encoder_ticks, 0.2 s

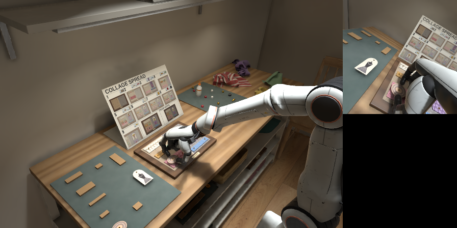R joints 12 3 127 44 22 -60, 588 -21 36, 3 14 -99, 100 3 3, 20, tips 24 38 155, 24 93 157, 9 64 89, -14 60 79, -31 60 72. Torso joints 379. Base. Camera 76 600 790, 54 -64 -54, -75 -66 3
2183,2078,3497,2549,2300,1371,20,24,38,155,24,93,157,9,64,89,-14,60,79,-31,60,72,379,0,0,2048

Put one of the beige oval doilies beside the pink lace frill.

2183,2079,3499,2558,2297,1363,4,25,45,153,25,86,155,9,64,89,-15,61,79,-31,60,72,379,0,0,2048
